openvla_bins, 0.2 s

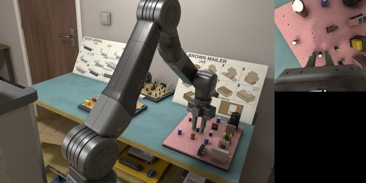R 268 163 975, -4 92 40, 68 32 -66, 29. Base. Camera 568, 3 -91 -41

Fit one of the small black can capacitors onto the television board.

128 128 128 129 128 127 51 128 128 128
